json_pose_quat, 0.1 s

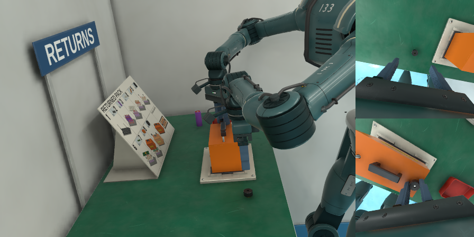R 413 -161 130, 0 0 -100, 65 -76 0, 25. L 357 120 123, 0 -1 -100, -1 -100 1, 80. Base. Camera 366 1053 593, 16 -93 -34, -98 -11 -15
{"right": {"position": [0.413, -0.161, 0.130], "rotation": [0.001, -0.938, -0.346, -0.003], "gripper": 0.025}, "left": {"position": [0.357, 0.120, 0.123], "rotation": [0.005, 1.000, -0.005, -0.001], "gripper": 0.080}, "base": [0.000, 0.000, 0.000]}

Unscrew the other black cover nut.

{"right": {"position": [0.414, -0.162, 0.130], "rotation": [-0.005, -0.952, -0.305, -0.004], "gripper": 0.040}}
